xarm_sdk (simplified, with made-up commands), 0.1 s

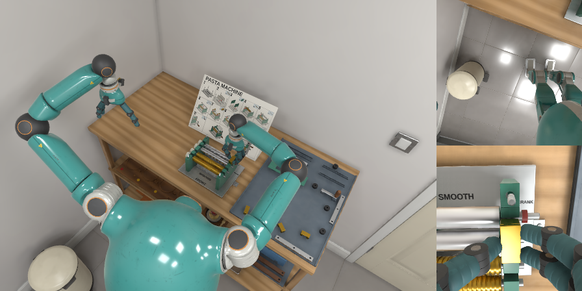R 504 -95 135, -1 -1 -100, -25 -97 1, 14, tips 0 -15 146, 12 17 147, -12 16 147. L 331 330 408, 0 0 -100, 0 -100 0, 126, tips 0 75 145, 12 -74 147, -12 -74 147. Base. Camera -330 -218 1249, 61 14 -78, 30 -95 6
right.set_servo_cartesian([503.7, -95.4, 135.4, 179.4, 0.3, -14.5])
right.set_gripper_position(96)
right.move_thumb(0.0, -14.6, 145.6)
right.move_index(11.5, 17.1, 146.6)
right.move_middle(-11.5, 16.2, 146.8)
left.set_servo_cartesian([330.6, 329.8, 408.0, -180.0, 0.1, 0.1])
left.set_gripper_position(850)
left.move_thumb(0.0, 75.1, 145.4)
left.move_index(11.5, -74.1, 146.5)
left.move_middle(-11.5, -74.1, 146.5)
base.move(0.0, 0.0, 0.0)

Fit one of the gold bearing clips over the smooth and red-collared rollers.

right.set_servo_cartesian([503.5, -96.4, 133.4, 179.4, 0.3, -14.5])
right.set_gripper_position(0)
right.move_thumb(0.0, -9.6, 143.6)
right.move_index(11.5, 13.2, 145.7)
right.move_middle(-11.5, 10.2, 144.8)
left.set_servo_cartesian([330.6, 329.9, 407.8, -180.0, 0.1, 0.1])
